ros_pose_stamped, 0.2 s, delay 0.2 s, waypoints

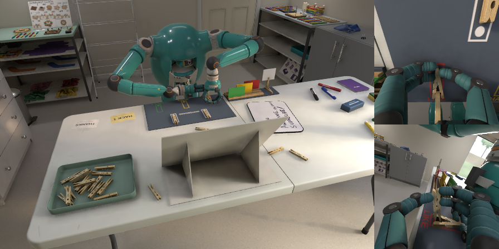R 419 82 809, 2 100 0, 92 -1 39, 8, tips 0 -14 129, 12 12 130, -12 12 130. L 501 76 745, 1 0 -100, -7 -100 0, 3, tips 0 12 129, 12 -8 130, -12 -9 130. Base. Camera 1668 -340 1451, -80 18 -57, 24 97 -3
right_pose: {position: {x: 0.4190, y: 0.0819, z: 0.8091}, orientation: {x: -0.397, y: -0.586, z: -0.592, w: 0.386}}
right_gripper: {position: 0.0081}
right_thumb: {thumb_x: 0.0000, thumb_y: -0.0135, thumb_z: 0.1290}
right_index: {index_x: 0.0115, index_y: 0.0116, index_z: 0.1298}
right_middle: {middle_x: -0.0115, middle_y: 0.0117, middle_z: 0.1298}
left_pose: {position: {x: 0.5007, y: 0.0762, z: 0.7452}, orientation: {x: 0.999, y: -0.034, z: 0.004, w: 0.001}}
left_gripper: {position: 0.0029}
left_thumb: {thumb_x: 0.0000, thumb_y: 0.0117, thumb_z: 0.1292}
left_index: {index_x: 0.0115, index_y: -0.0076, index_z: 0.1300}
left_middle: {middle_x: -0.0115, middle_y: -0.0089, middle_z: 0.1303}
base: {forward: 0.0000, left: 0.0000, turn_left: 0.000}

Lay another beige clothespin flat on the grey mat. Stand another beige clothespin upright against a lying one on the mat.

right_pose: {position: {x: 0.4186, y: 0.0823, z: 0.8090}, orientation: {x: -0.397, y: -0.583, z: -0.589, w: 0.394}}
right_gripper: {position: 0.0000}
right_thumb: {thumb_x: 0.0000, thumb_y: 0.0037, thumb_z: 0.1172}
right_index: {index_x: 0.0115, index_y: -0.0033, index_z: 0.1208}
right_middle: {middle_x: -0.0115, middle_y: -0.0035, middle_z: 0.1207}
left_pose: {position: {x: 0.5007, y: 0.0763, z: 0.7451}, orientation: {x: 0.999, y: -0.034, z: 0.004, w: 0.001}}
left_gripper: {position: 0.0051}
left_thumb: {thumb_x: 0.0000, thumb_y: 0.0134, thumb_z: 0.1293}
left_index: {index_x: 0.0115, index_y: -0.0094, index_z: 0.1301}
left_middle: {middle_x: -0.0115, middle_y: -0.0107, middle_z: 0.1302}
base: {forward: -0.0001, left: 0.0002, turn_left: 0.000}
